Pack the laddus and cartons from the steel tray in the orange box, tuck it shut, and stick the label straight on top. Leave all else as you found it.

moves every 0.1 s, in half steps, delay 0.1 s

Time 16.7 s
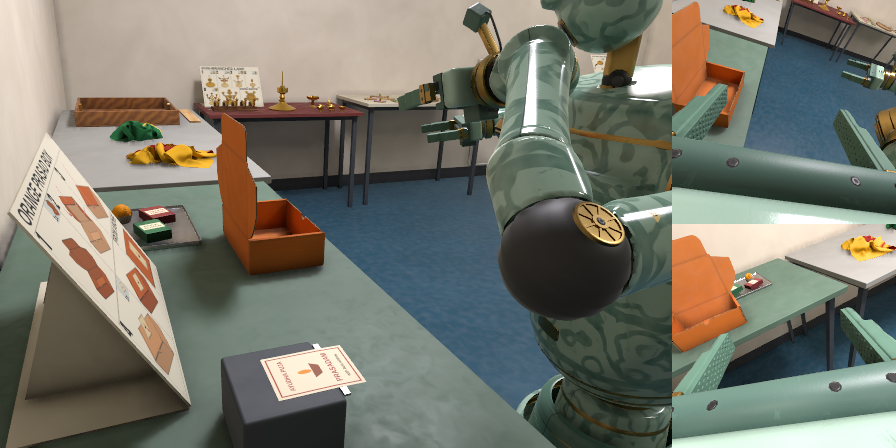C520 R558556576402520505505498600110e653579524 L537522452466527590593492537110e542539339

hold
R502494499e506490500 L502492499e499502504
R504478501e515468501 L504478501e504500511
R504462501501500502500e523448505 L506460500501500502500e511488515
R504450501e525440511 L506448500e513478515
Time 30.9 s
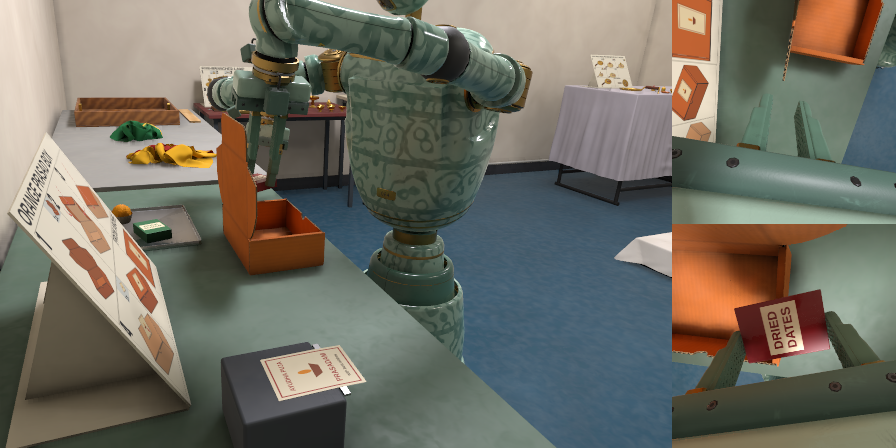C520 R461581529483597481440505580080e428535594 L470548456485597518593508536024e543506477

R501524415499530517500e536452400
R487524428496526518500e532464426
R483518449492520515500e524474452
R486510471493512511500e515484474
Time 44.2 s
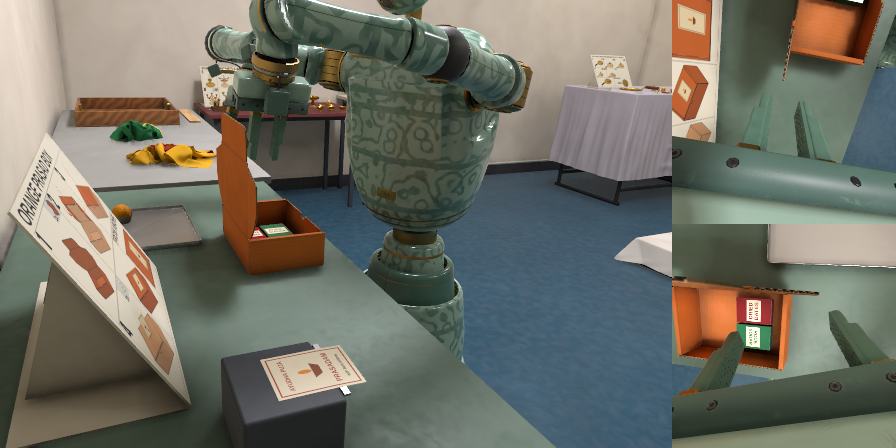C520 R444558532482594471436511576089e424509614 L470548456485597518593508536024e543506477

R393484495494496502500
R393514470497500505500
R396534452501504508500
R400554440503506509500e498512435
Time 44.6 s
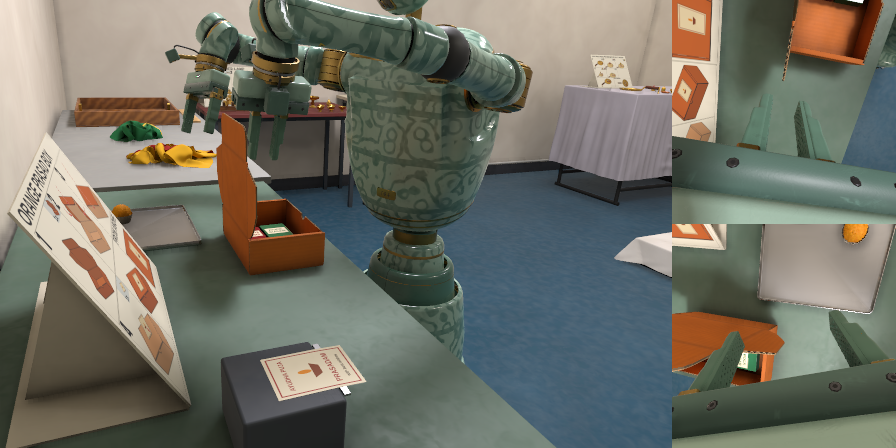C520 R421554532483592466432514572089e424511622 L470548456485597517593508536024e543506477

R405562435504506511500e500518424
R410568433504506513500
R414572431504506513500
R420572436502506514500
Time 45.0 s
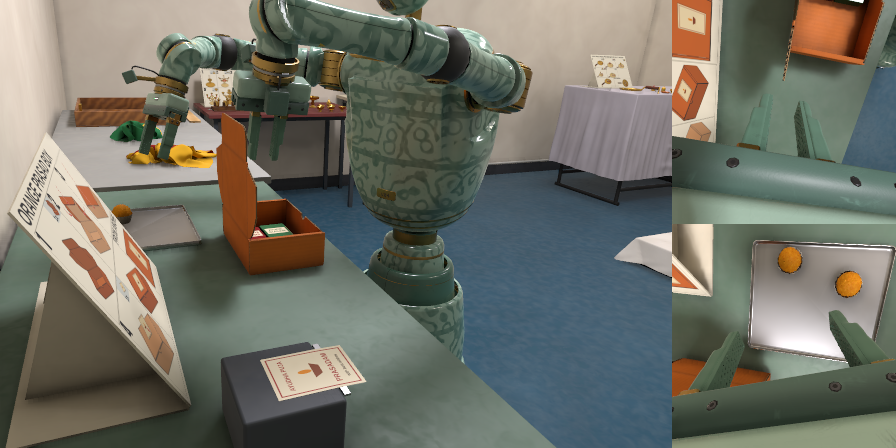C520 R399568517475592470435507576089e425517602 L470548456485597517593508536024e543506477

R429572444502506512500
R448560458501506510500
R468544473503504508500
R485524488
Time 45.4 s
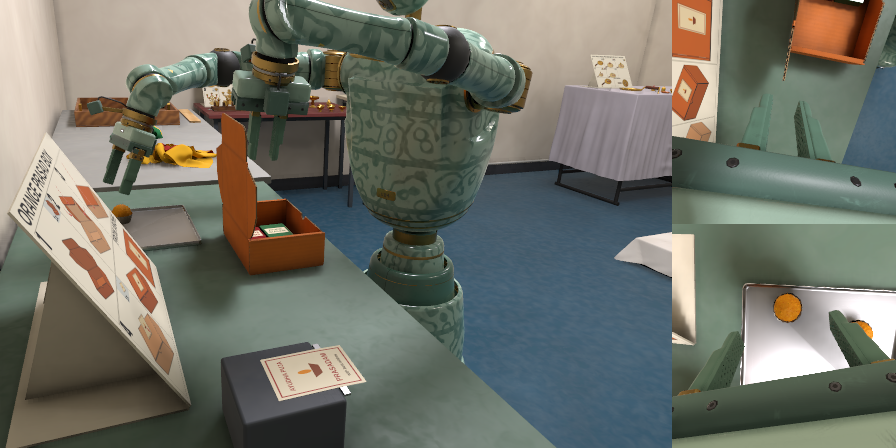C520 R386580507469591473437502578089e428523590 L470549455485597517593508536024e543506477

hold
hold
hold
hold
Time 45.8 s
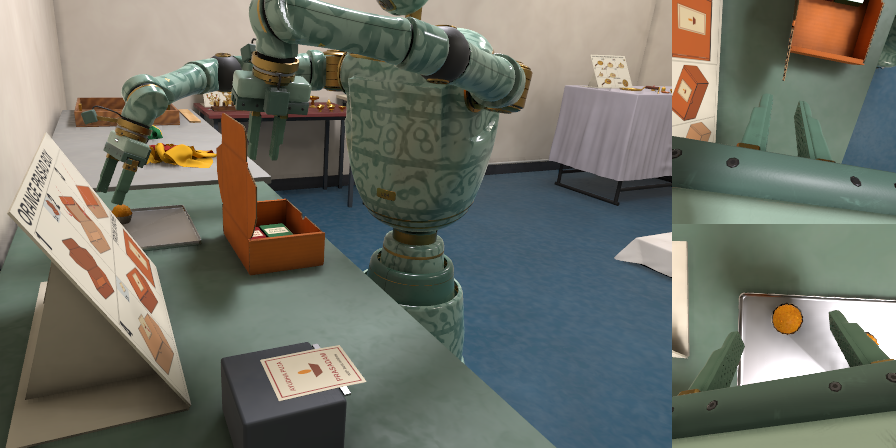C520 R384584506467591474438500578089e430525587 L470548456485597518593508536024e543506477

hold
R502500499
hold
hold
R502498499
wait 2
R499516498498500501478
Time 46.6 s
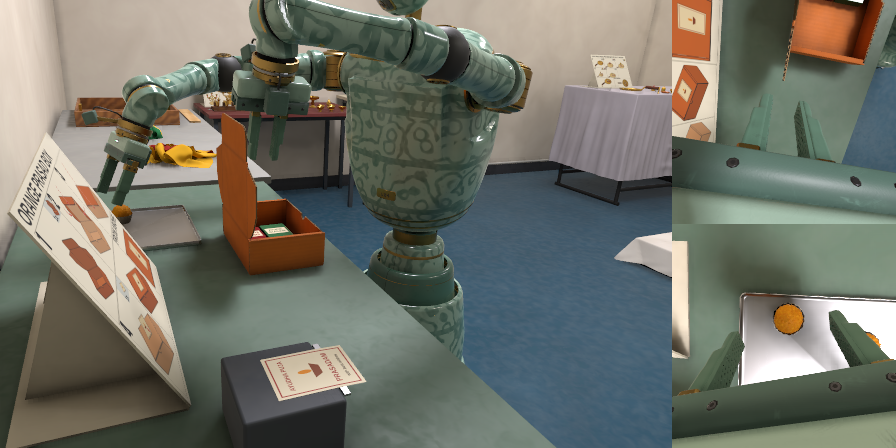C520 R384584505467591474438500578089e430525586 L470548456485597518593508536024e543506477

R496538495
R494558494
R491566492
R492562494
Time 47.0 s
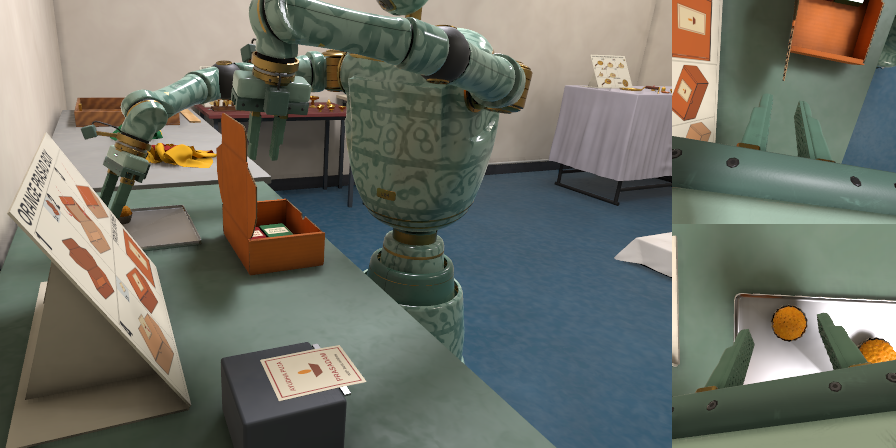C520 R383593504467591473438501578067e431530584 L470548456485597517593508536024e543506477

R494550494
R496536495
R496526495
R496514499
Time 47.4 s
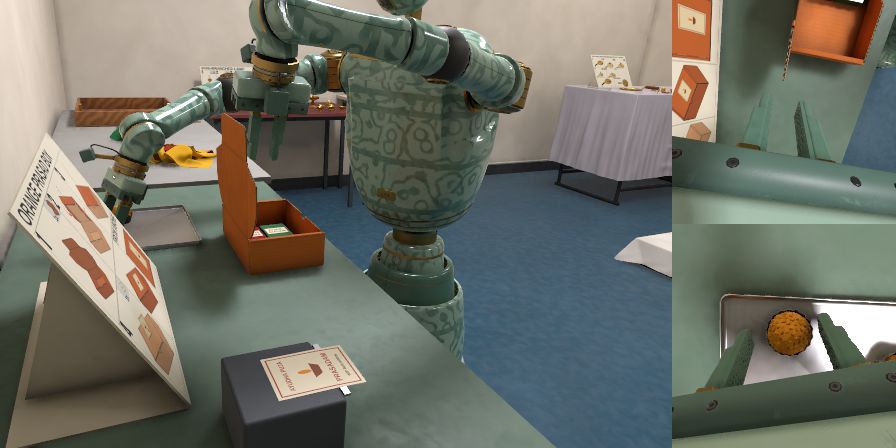C520 R382603503467591473438501578067e435537579 L470548456485597517593508536024e543506477

hold
hold
hold
hold
R503500501500500500476
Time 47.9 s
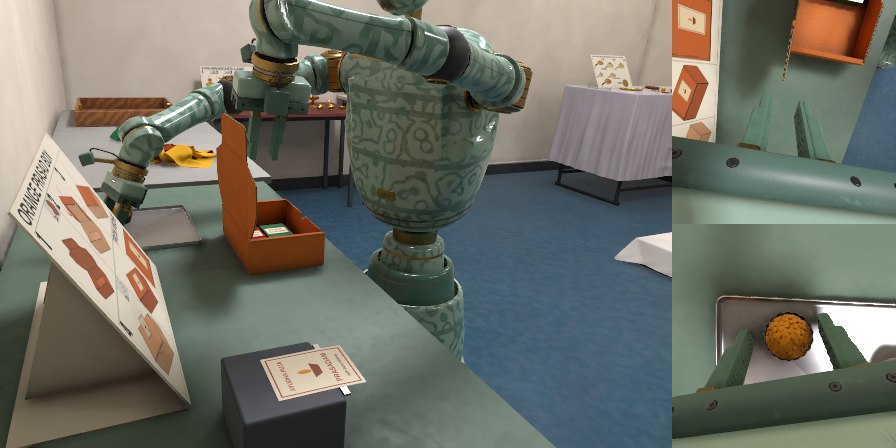C520 R381604503467591473438501578067e436538578 L470548456485597518593508536024e543506477

hold
R501498502
R500498500
R500494500
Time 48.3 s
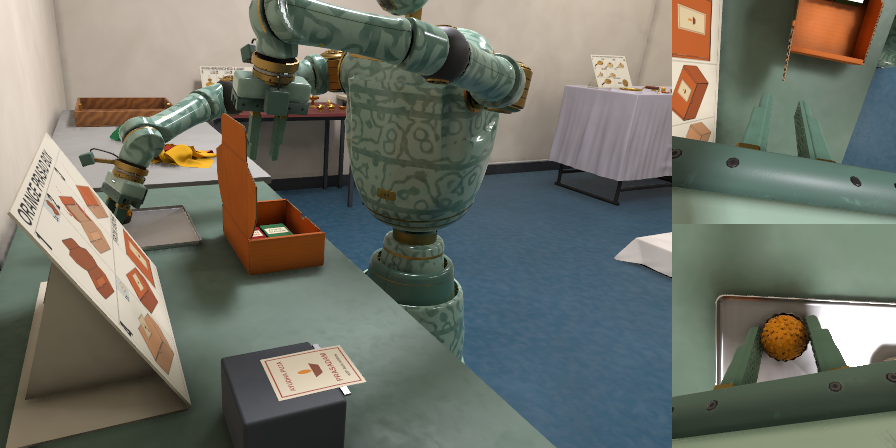C520 R381605503467591473438501578045e436538578 L470548456485597518593508536024e543506477

R503476501
R506452504
R521428514501502497500
R541414529504504494500
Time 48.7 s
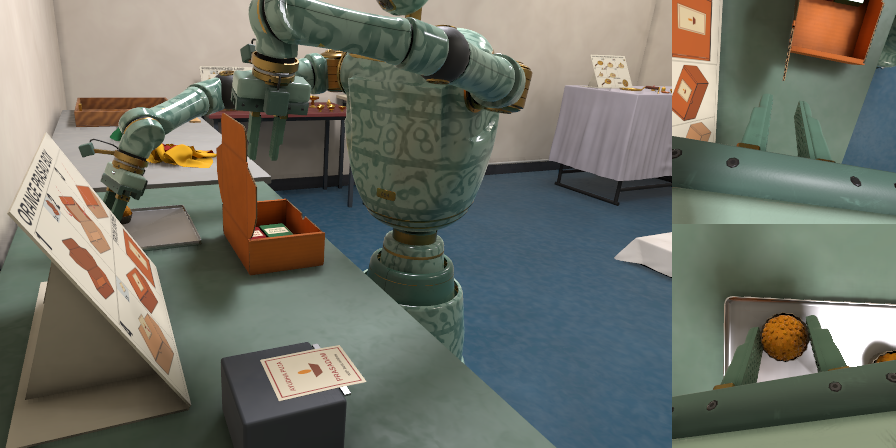C520 R382598503467591473438500578045e434535580 L470548456485597518593508536024e543506477

R558406542506504492500
R574406551507504489500
R580410558507504489500
R583414559507506489500
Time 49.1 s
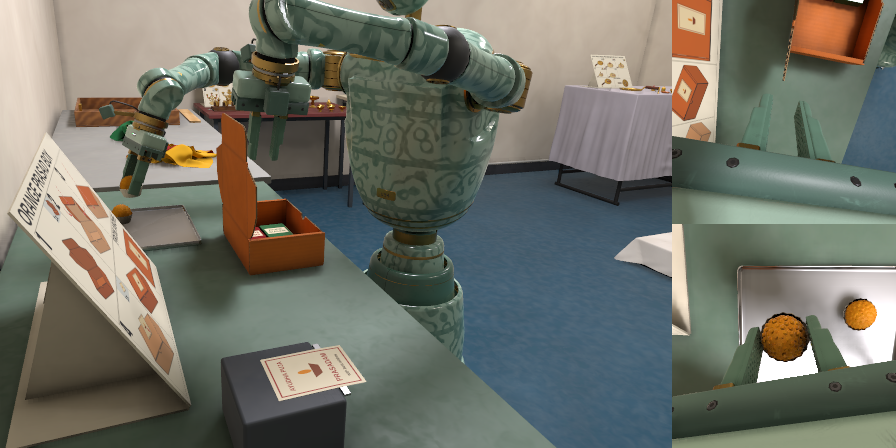C520 R395579512471593477440501580045e427522593 L470548456485597518593508536024e543506477

R585416560506506492500
R587418560506506494500
R592422556506506494500
R600428549506506494500
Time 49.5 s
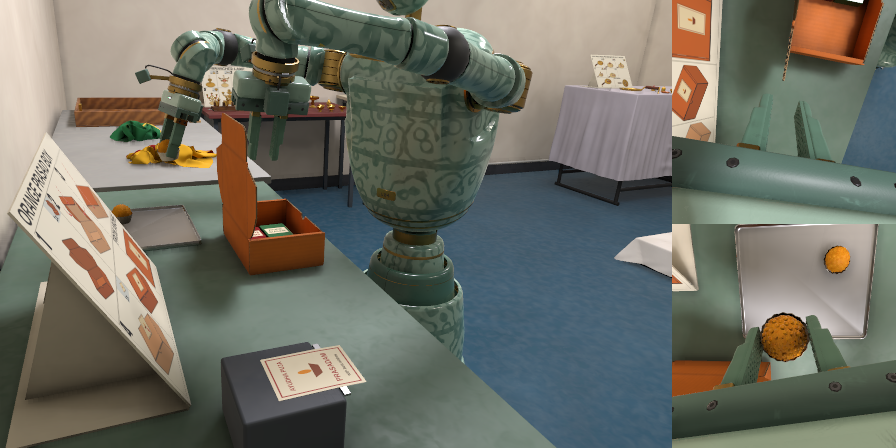C520 R412561524474595482444500583045e425510606 L470548456485597518593508536024e543506477

R610442539505506496500
R615456529506506498500
R610478508506506500500
R601502486505506503500e516478440
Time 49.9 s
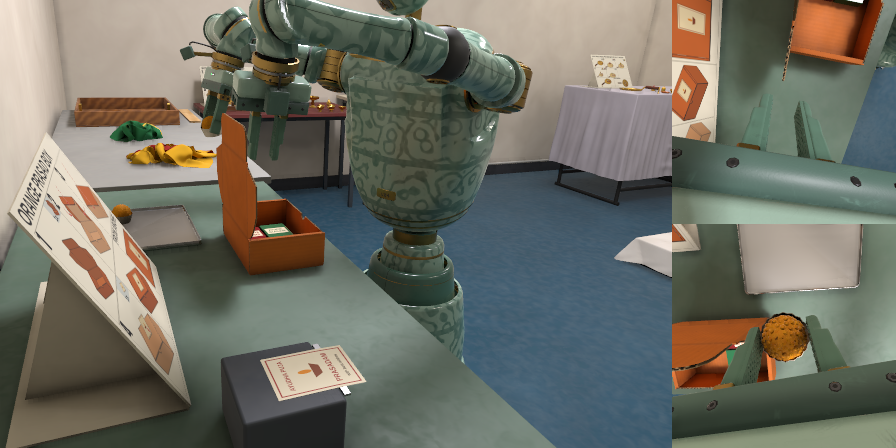C520 R435551532474595485447499585045e426502610 L470548456485597518593508536024e543506477

R589532458503506503500e522492413
R582552435502508506500e527512392
R573568421500508506500e532532386
R567570415496506506500e541538389
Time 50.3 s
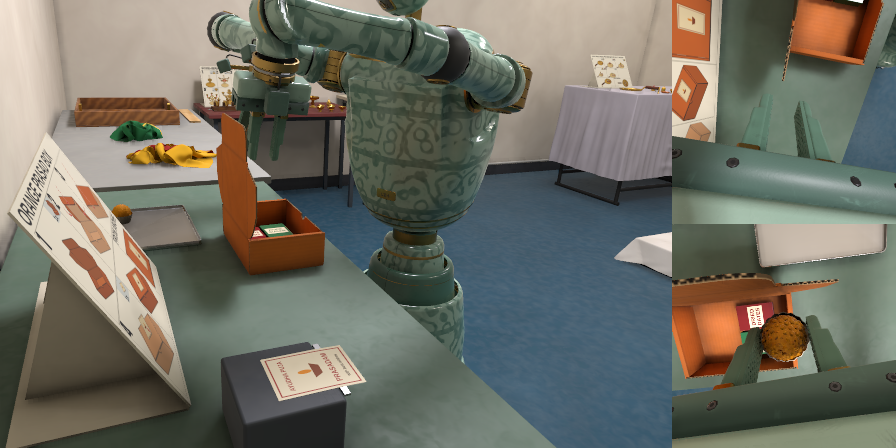C520 R453558522470595489452495588045e431501593 L470548456485597518593508536024e543507477

R560574413494506506500
R555576410492506507500
R546576409491506505500
R540570411491506503500
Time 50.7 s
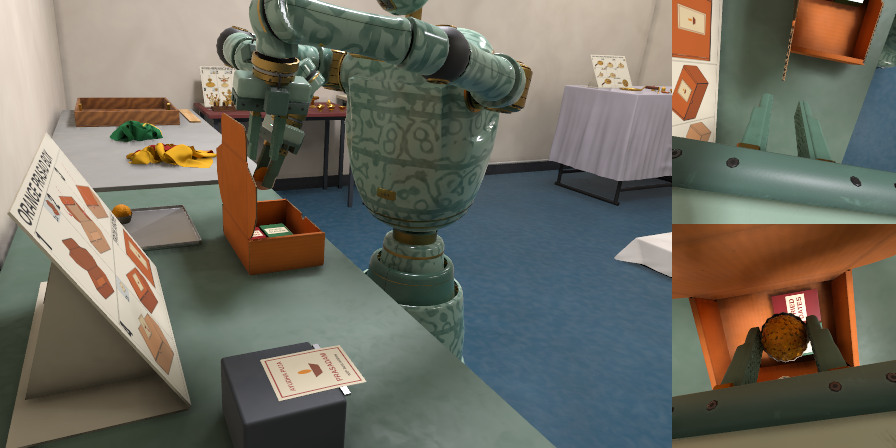C520 R466576501465593487458496590045e444512566 L470548456485597517593508536024e543506477

R530556431492506501500
R518538454494504500500
R509518476
hold
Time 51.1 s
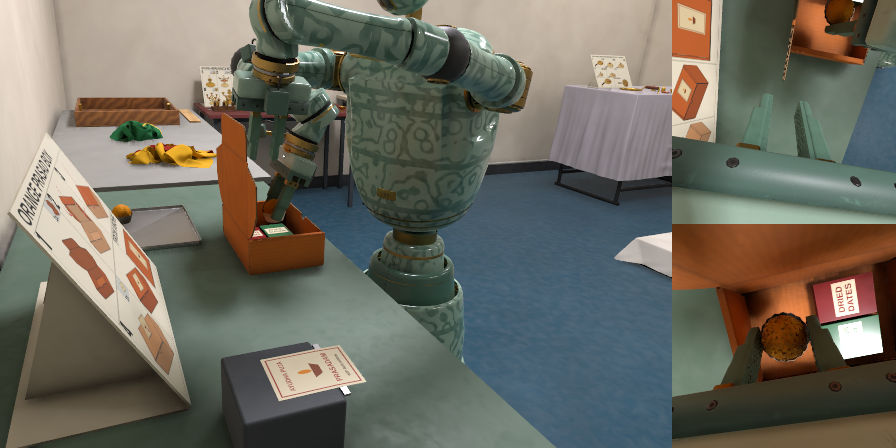C520 R470585491464592486461499592045e451519558 L470548456485597517593508536024e543506477

R499500498497498499500
hold
hold
R496516499
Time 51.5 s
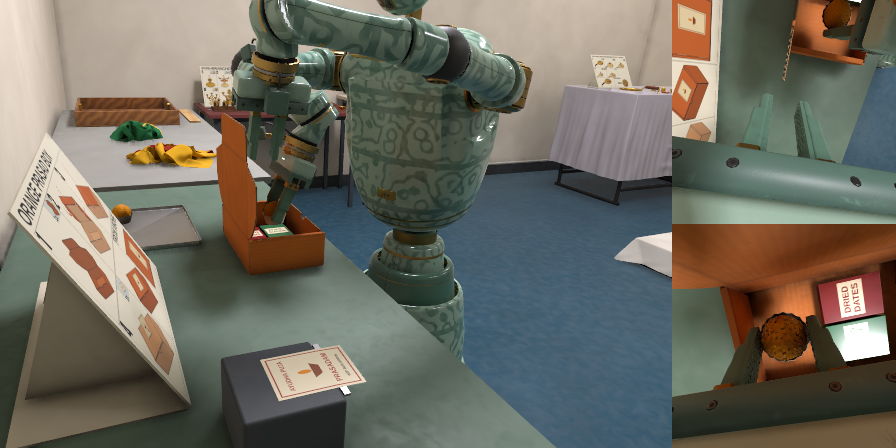C520 R470586490464592485460500592045e451520558 L470548456485597518593508536024e543506477

R491536499
R490556501500502500500
R494562500
R498558501
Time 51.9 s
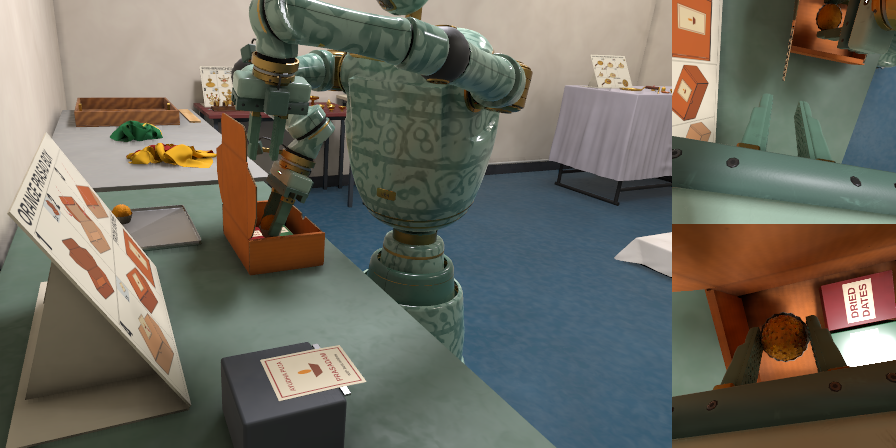C520 R468596490464592485461500592045e452527558 L470549456485597518593508536024e543506477

R500548500
R501536502
R501524502
R501512502
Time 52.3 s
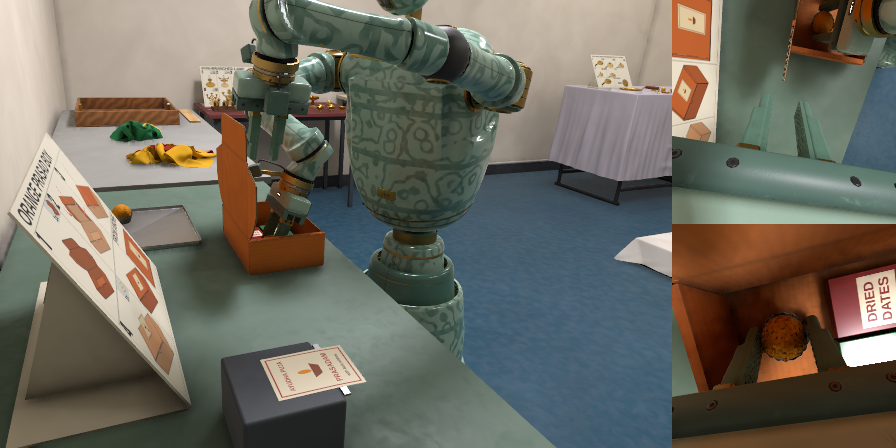C520 R468604490464592485461500592045e453532558 L470548456485597518593508536024e543506477

R503504501
hold
hold
R500500500500500500500
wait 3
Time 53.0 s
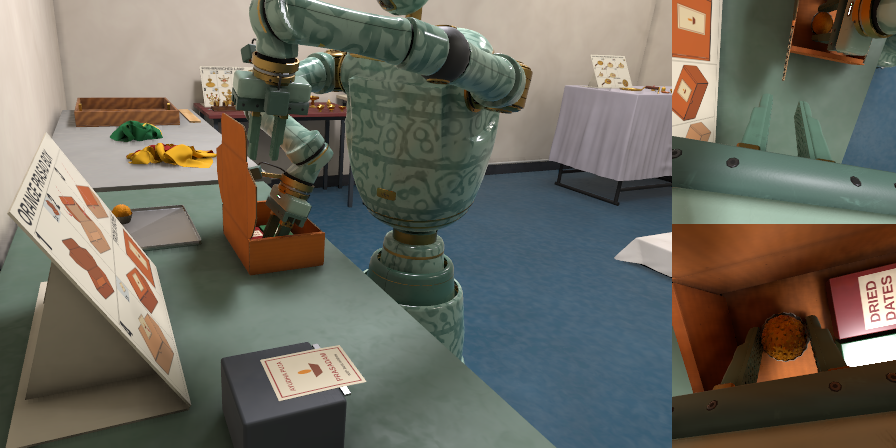C520 R468605489464592485461500592045e453533558 L470548456485597518593508536024e543506477

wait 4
R500500500500500500514
R501500502
R503502501
R503500501
hold
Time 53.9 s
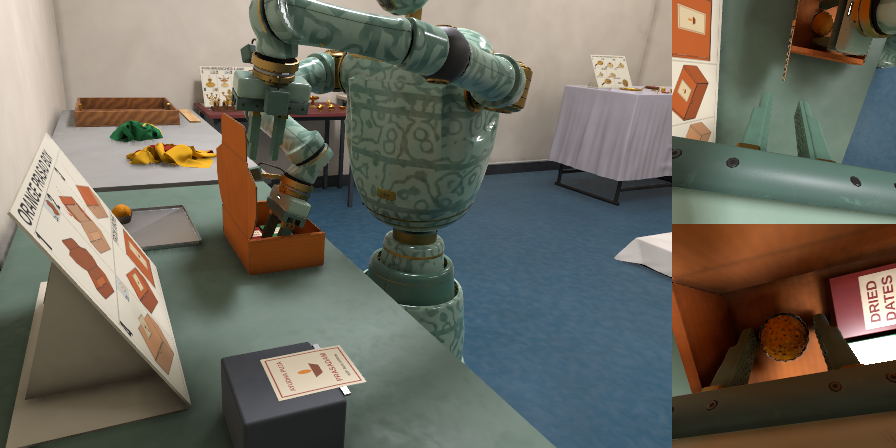C520 R468605490464592485461500592059e453533558 L470548456485597518593508536024e543506477

hold
R501492502
R501472502
R498450507499498503500
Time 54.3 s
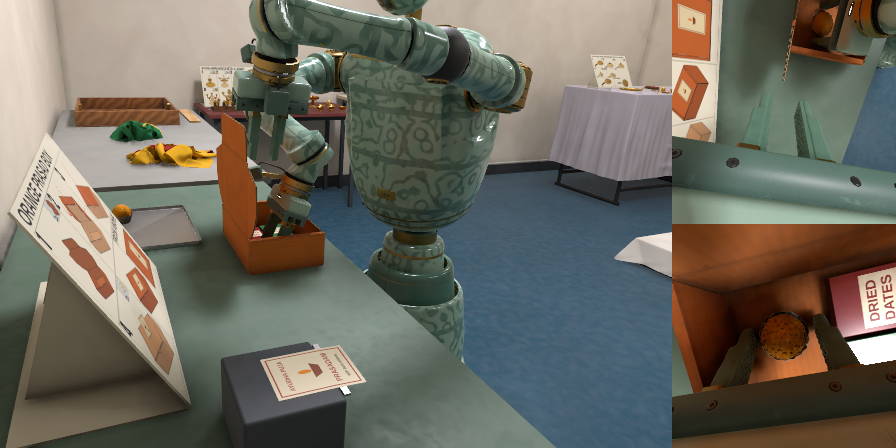C520 R468604490464592485461500592059e453533558 L470548456485597518593508536024e543506477

R492436526498492507500
R485432551499486511500
R473438585501482510500
R461448610505480509500
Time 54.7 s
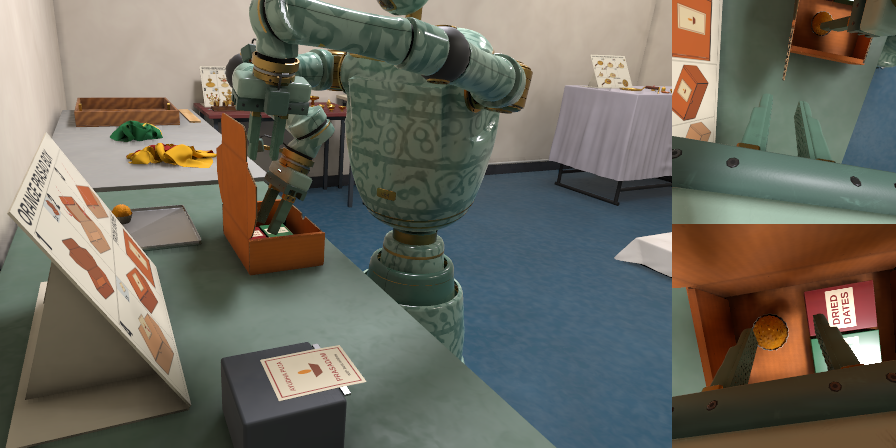C520 R465589500460589480453498588059e444520565 L470548455485597518593508536024e543506477

R452462621506480506500
R446472623509480503500
R439482621510482499500
R429488618511482494500
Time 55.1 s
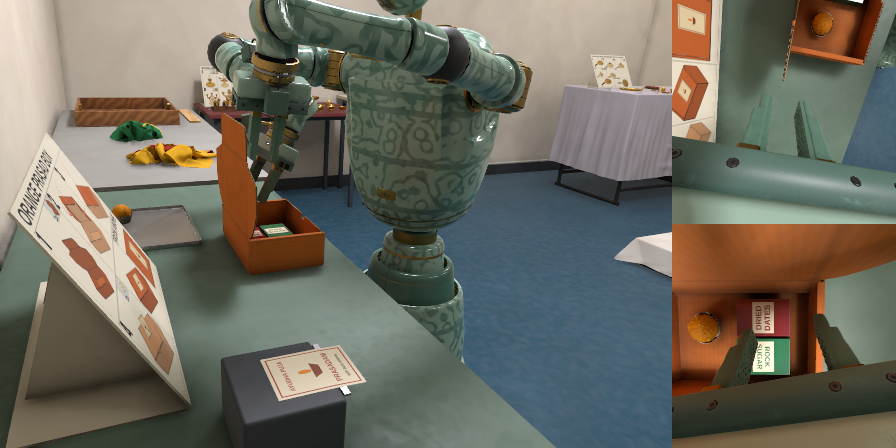C520 R455583521460589478441494581059e433513582 L470548456485597518593508536024e543506477

R418496609511484490500
R408500598511488488500
R395502577509492489500
R385500553505496490500
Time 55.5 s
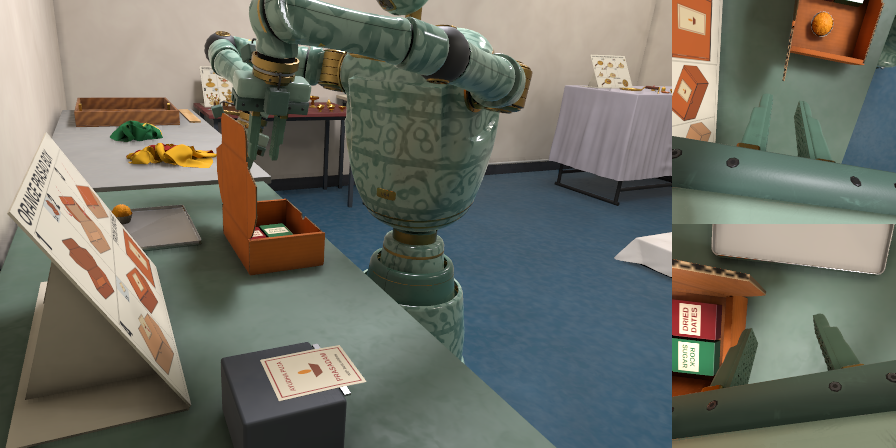C520 R437583543468593480433493574059e424513613 L470548456485597518593508536024e543506477

R374496521502500493500
R369492493499504496500e502498518
R369488472497508499500
R369488459496508499500
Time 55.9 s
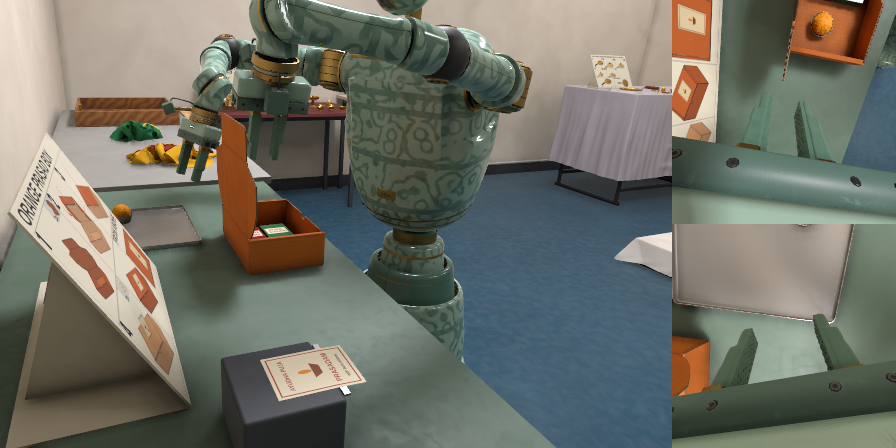C520 R410582545473594481433496574059e424514627 L470548456485597517593508536024e543506477

R375494453496508499500
R386504455496508499500
R417514464497508499500
R449518475
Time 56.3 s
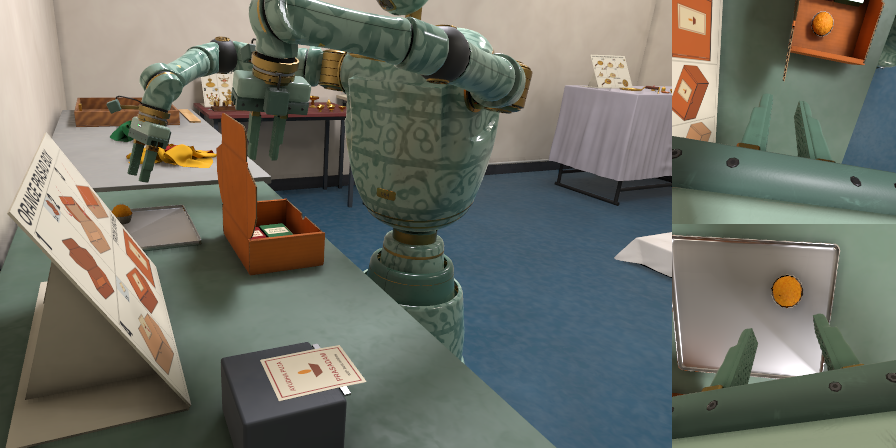C520 R385582537475595480437500578059e423516616 L470548456485597517593508536024e543506477

R479512486498502501500
hold
hold
hold
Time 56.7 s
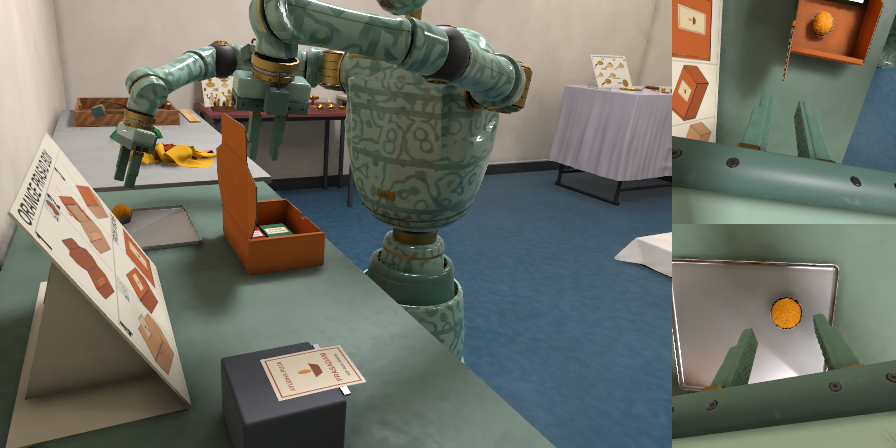C520 R381584534475595480438501578059e424518610 L470548456485597517593508536024e543506477

R497518497501500502507
R494538496
R495558491
R493566492
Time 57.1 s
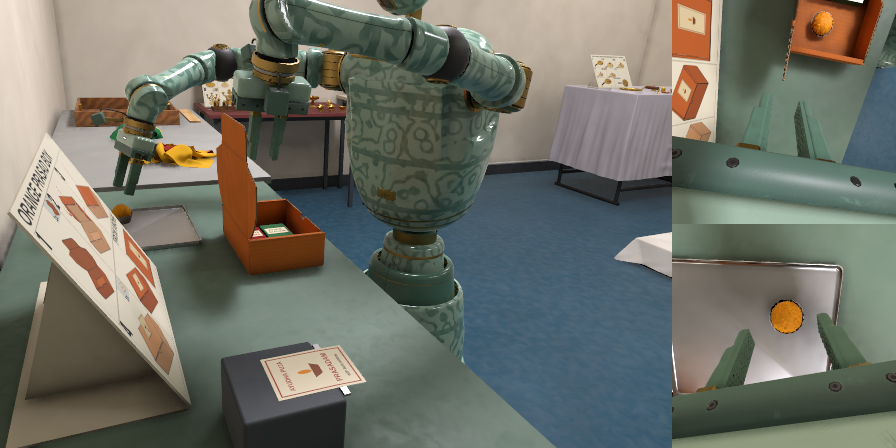C520 R380589533474595480438500578066e424520609 L470548456485597518593508536024e543506477

R493562492
R496550493
R496538495
R497528499
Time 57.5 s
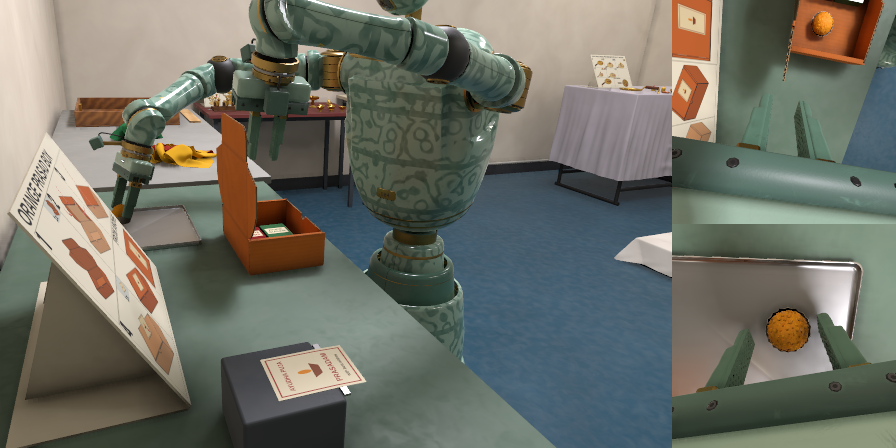C520 R379602531475595480438500578066e425528604 L470548456485597517593508536024e543506477

hold
R500504500
hold
R502498499
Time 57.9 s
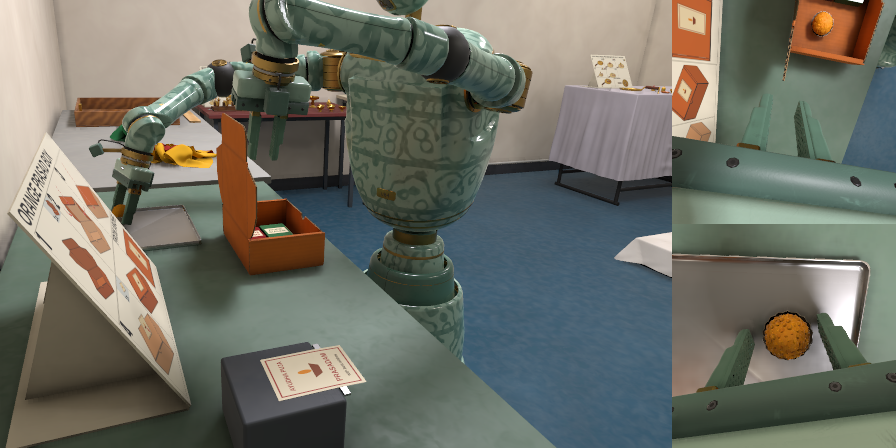C520 R378605531474595480438500578066e425530603 L470548456485597517593508536024e543506477

R502498499500500500477
R501498502
hold
hold
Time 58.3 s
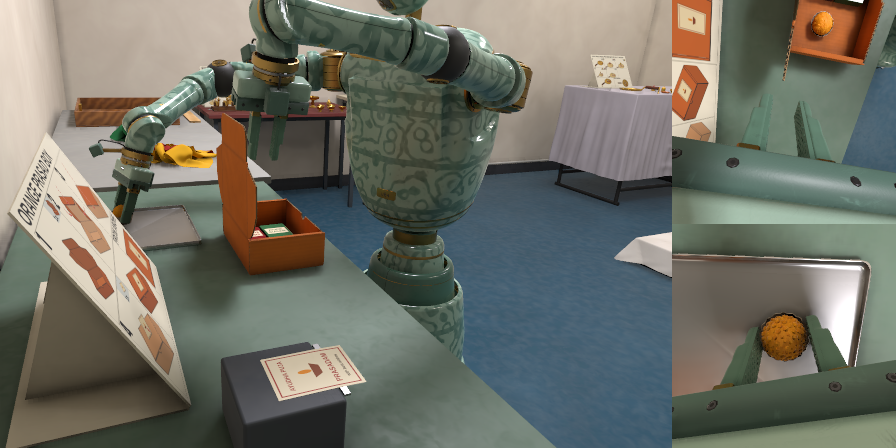C520 R378605531474595480438500578045e425530603 L470548456485597518593508536024e543506477

R500494500
R502476499498500501497
R507458502
R527448512497500499500
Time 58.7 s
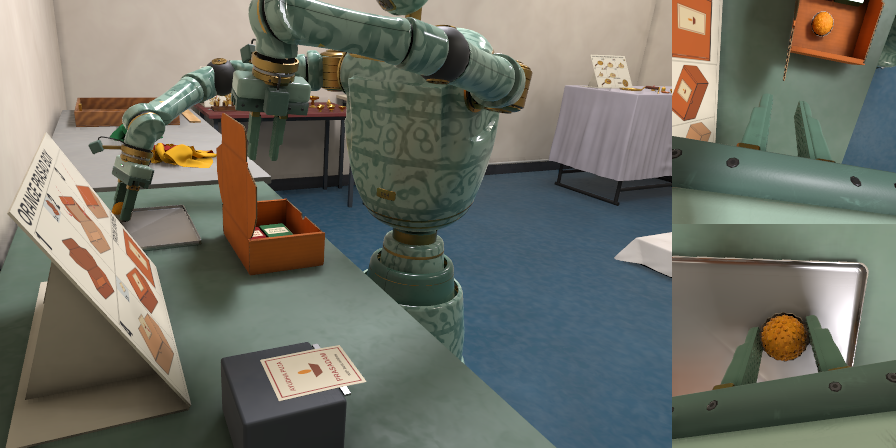C520 R378602531474594479438500578045e425529604 L470549456485597518593508536024e543506477

R551448521497498499500
R582458530497496497500e493464570
R606470539496496495500e497468575
R618478545496496493500
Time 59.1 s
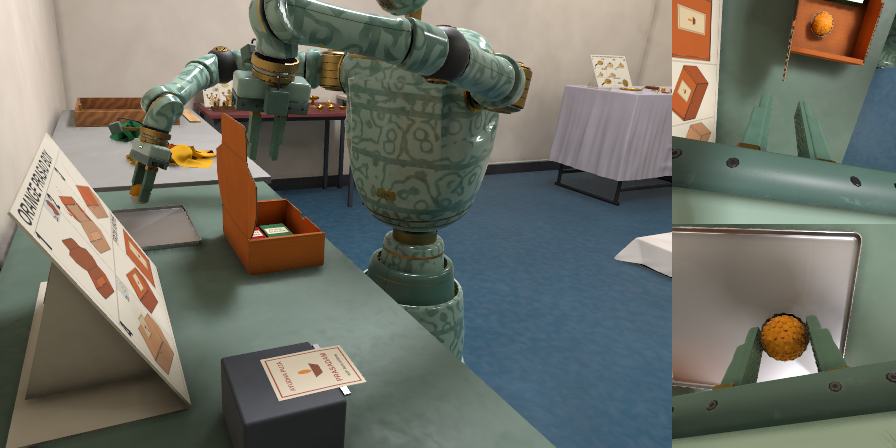C520 R391592536475594477437502577045e423522614 L470549456485597518593508536024e543506477

R622482544497496492500
R624484539500496494500
R627484528500498494500
R625480509
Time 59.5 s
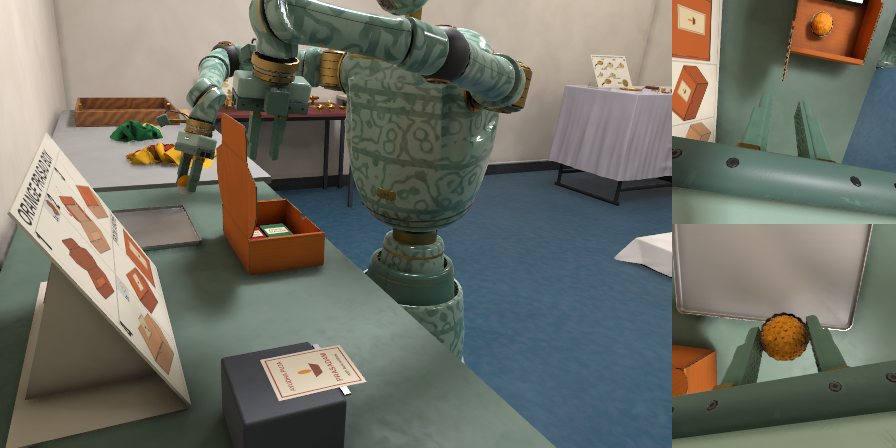C520 R416588544479594474435506576045e424519628 L470548456485597518593508536024e543506477

R623478491503502495500e496482463
R618476469503506497500
R612478450504510501500
R603480434505512503500
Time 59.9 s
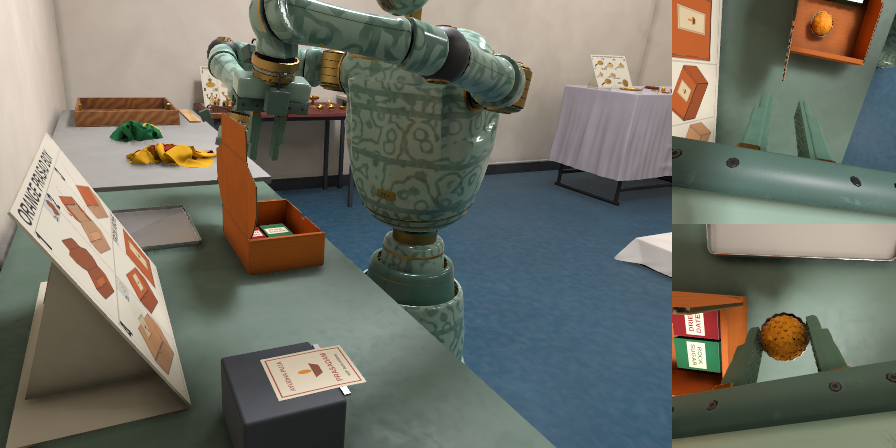C520 R440584541479595476437506578045e423516622 L470548456485597518593508536024e543507477

R594484422505514503500
R587490412503514501500
R581496406503514501500e550494364
R575504402503514501500e559500373
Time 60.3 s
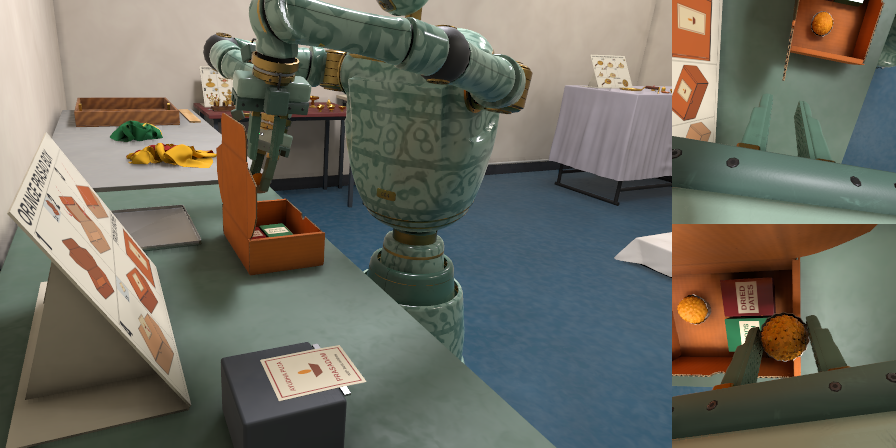C520 R460581524476595481446503584045e428513593 L470548456485597517593508536024e543507477

R570510401502514499500e569510383
R567516402503516497500
R560516407503516497500
R545514426502512499500
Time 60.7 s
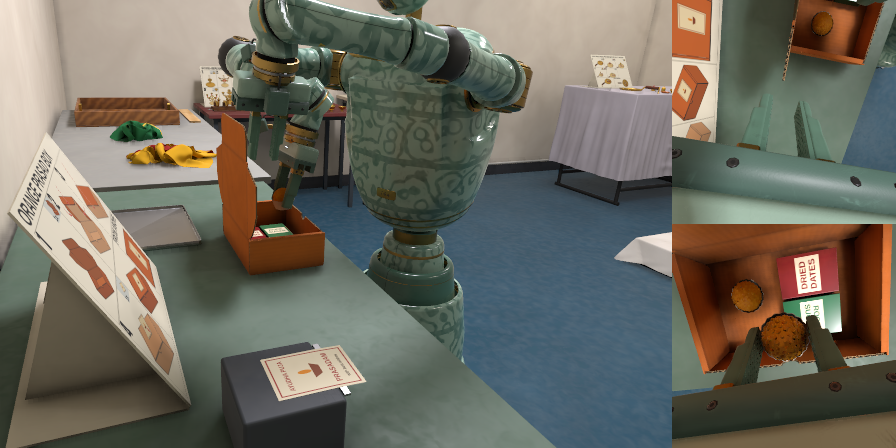C520 R475584503475596487456500590045e442515568 L470548456485597518593508536024e543506477

R532508449500506500500
R515504476497502499500
R504500492
R498500501498500501500
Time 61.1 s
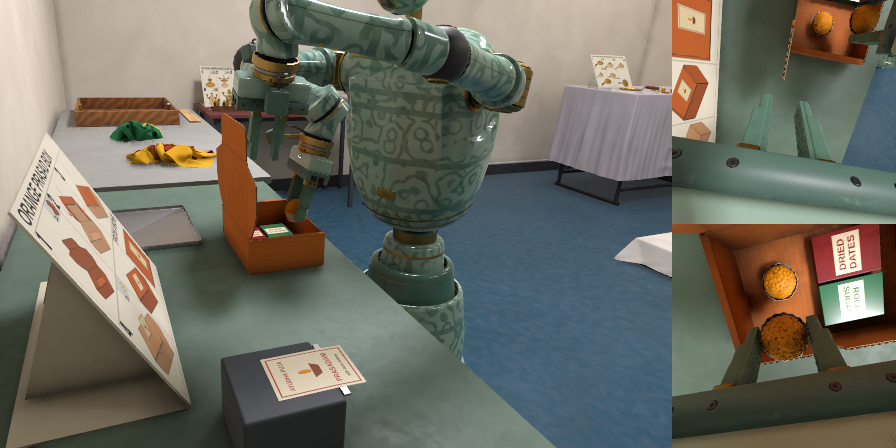C520 R481586495475596490460500592045e453518557 L470548456485597518593508536024e543506477

R498498501
R500502500
R498518501
R499538503
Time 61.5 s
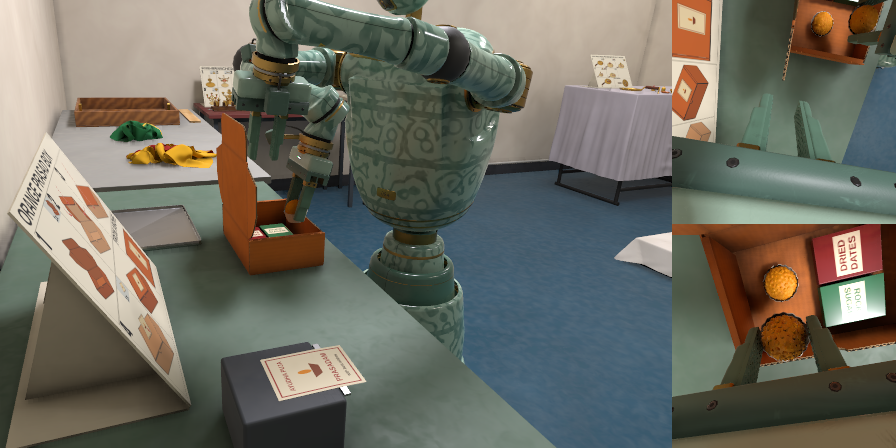C520 R481587494475596489460500592045e452519557 L470548456485597518593508536024e543506477

R499552503
R499560503
R499558503
R501550502
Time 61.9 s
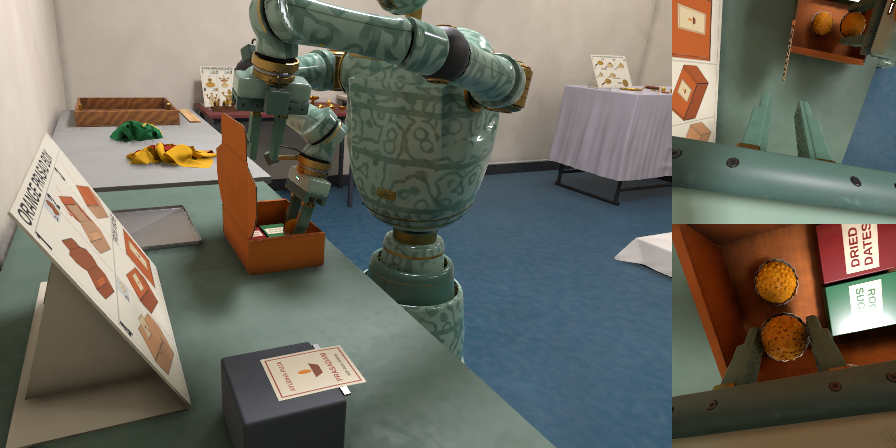C520 R480598495475596489460500592045e453525557 L470548456485597518593508536024e543506477

R501536502
R503524501
R501510502
hold
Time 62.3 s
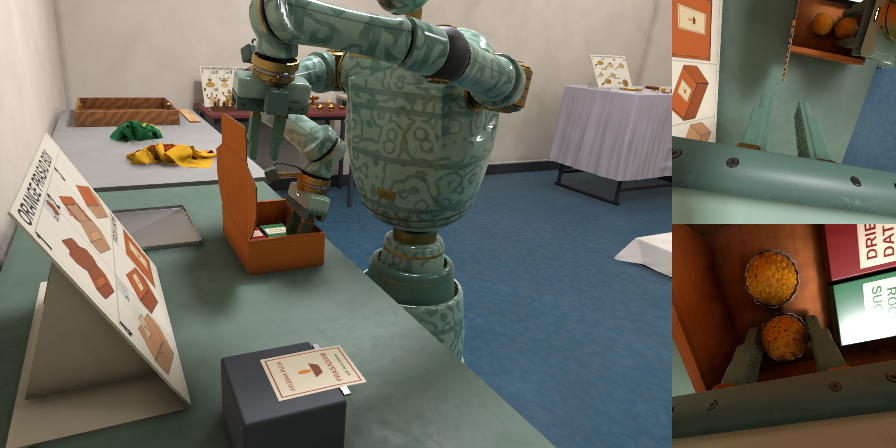C520 R480605495474596489460500592045e454530557 L470548456485597518593508536024e543506477

hold
hold
R500502500500500500514
R500500500 L501498502501498502500
hold
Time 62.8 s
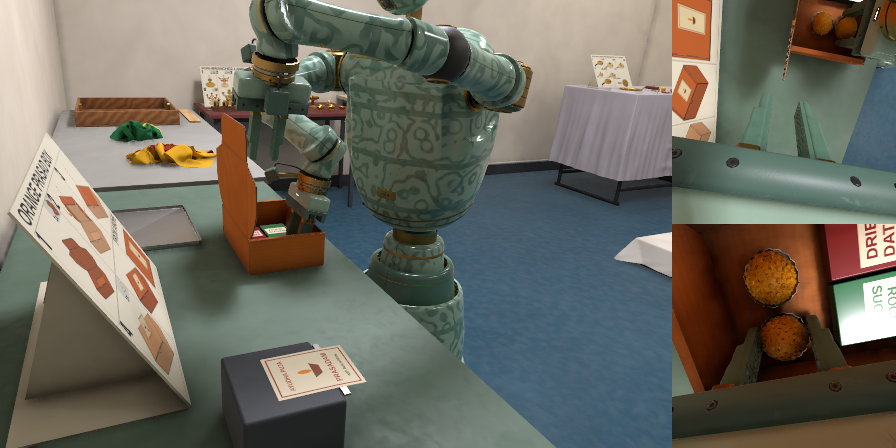C520 R480605495474596489460500592059e454530557 L470548456485597518593508536024e543506477

R501492502 L503498501
R501474502 L503498503503496501500
R499452503500498500500 L504498505505492503500
R490428514506484498500 L506500506508484506500
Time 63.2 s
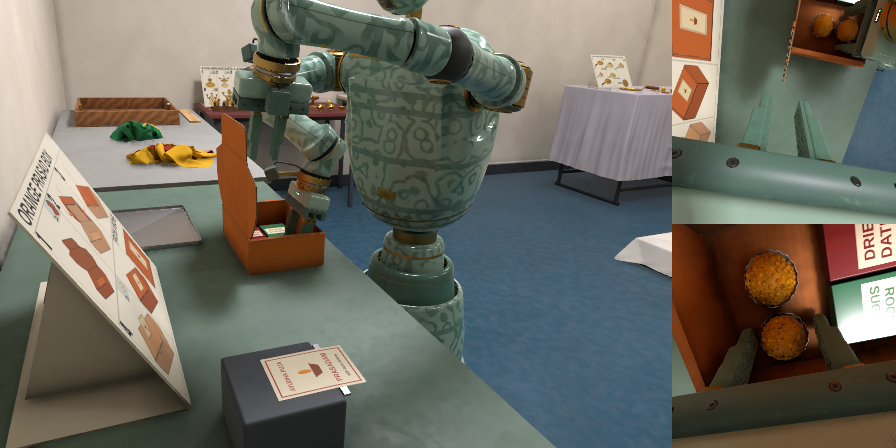C520 R480603495474596489460500592059e453529557 L470548456483597518592509538024e545507476

R478414528512468498500 L507500508509480510500
R468408544514456498500 L509498510510476511500
R462410557516452497500 L509496510512478511500
R457414563516450497500 L507496508509482510500
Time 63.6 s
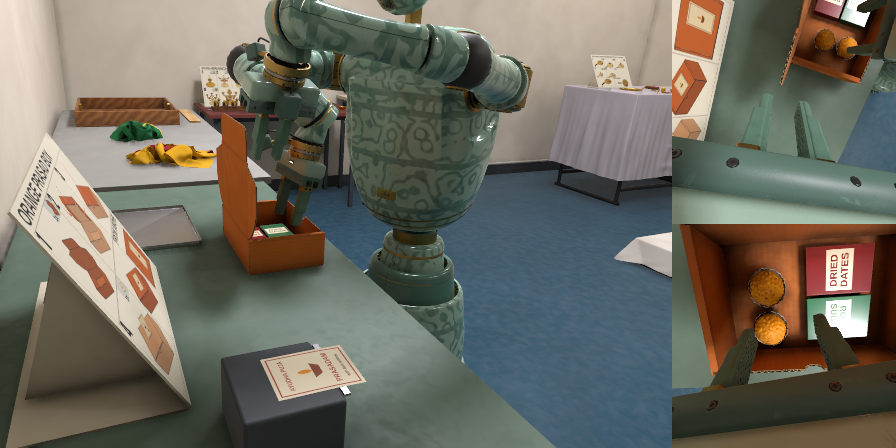C520 R476587500478597490443495582059e447517562 L471549457475594521586511550024e552509470

R454416564517450494500 L504498507506488506500
R449418563515452495500 L504498505503494503500
R445420562515452493500 L501498502
R440424560512450492500
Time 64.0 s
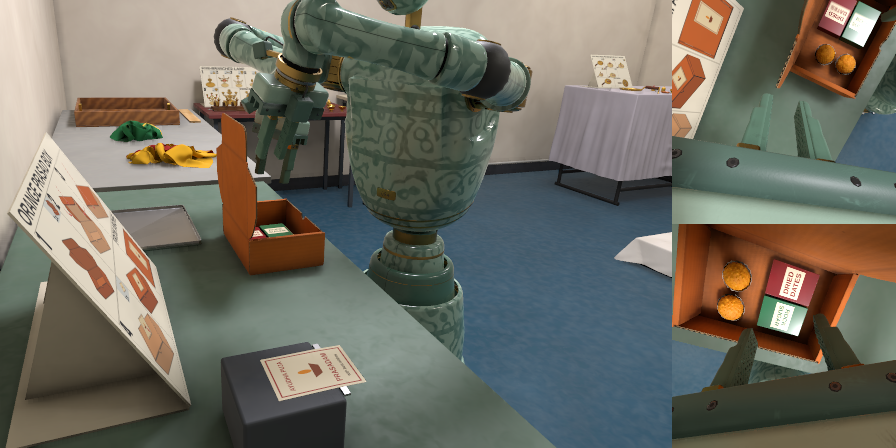C520 R466569513483598493417490556059e437503577 L472548458468592523580513559024e558511467

R434428555511448490500
R424436544509444489500
R416444532504438488500
R408458516500436487500
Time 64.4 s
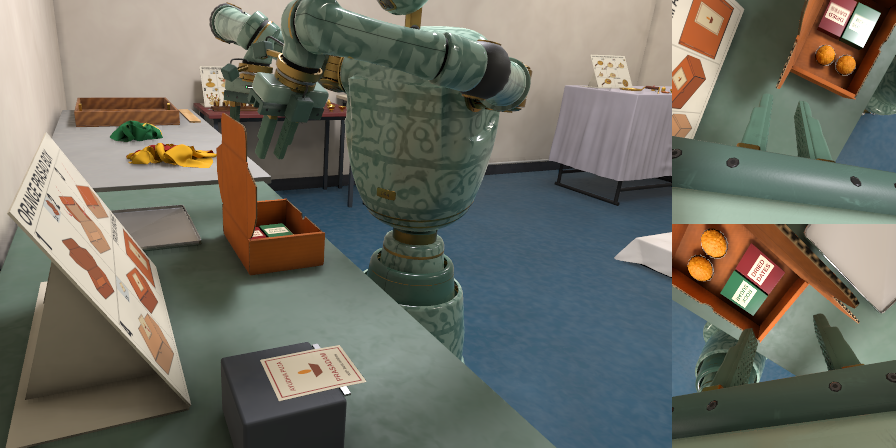C520 R452554524492600495402493520059e432495594 L472548458468592523580513559024e558511467

R405470500496436489500
R404480490493434492500
R405484485489434493500
R406488485487436494500
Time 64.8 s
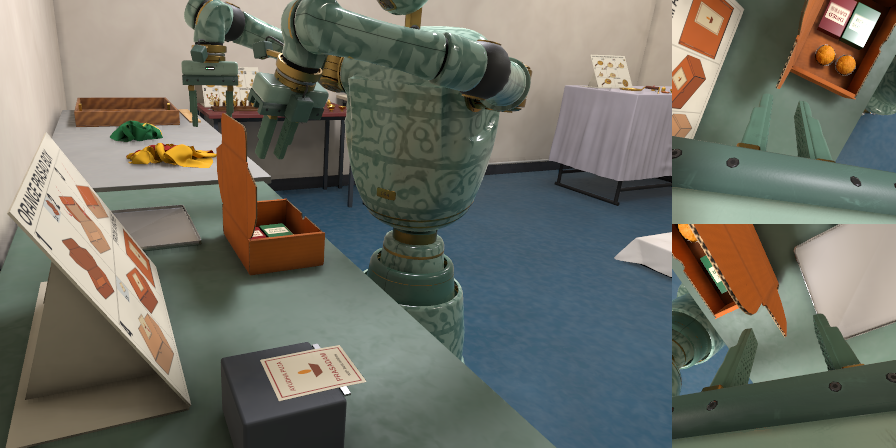C520 R433547524504600492404501473059e430495602 L472548458468592523580513559024e558511467

R411488485485438494500
R429492488486450496500
R449494492489464499500
R473496496494482500500
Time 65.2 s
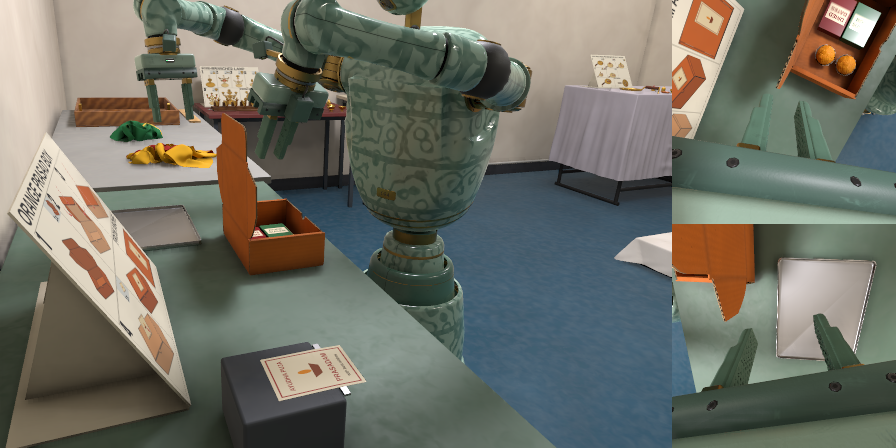C520 R415545521514598485424501435059e430498598 L472548458468592523580513559024e558511467

R493498498498494501500
hold
hold
hold
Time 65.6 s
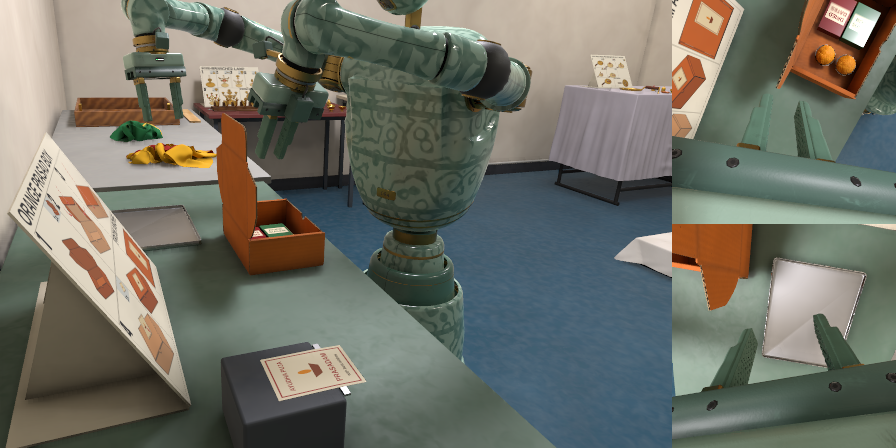C520 R411545521516598484430500429059e430498596 L472548458468592523580513559024e558511467

B500505495
B500515488
B501525479
B502535470
